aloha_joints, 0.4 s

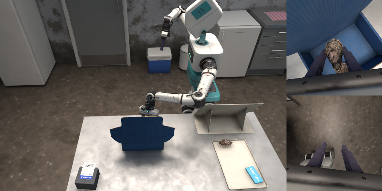R joints 140 58 -109 126 -63 94 -101, 347 -240 335, 14 -4 -99, -26 -97 0, 50. L joints 80 68 -87 88 63 -83 88, 513 531 125, 16 37 -92, 91 -42 -1, 53. Torso joints 394. Base. Camera 521 1534 1333, 0 -75 -66, -100 1 -2
[1.401, 1.181, -1.519, 1.530, 1.097, -1.447, 1.536, 0.41, 2.449, 1.012, -1.907, 2.199, -1.105, 1.632, -1.757, 0.39, 0.394, 0.000, 0.000, 0.000]

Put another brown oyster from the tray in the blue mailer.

[1.290, 1.085, -1.574, 1.327, 1.072, -1.208, 1.438, 0.38, 2.449, 1.013, -1.907, 2.200, -1.105, 1.632, -1.757, 0.39, 0.394, 0.000, 0.000, 0.000]
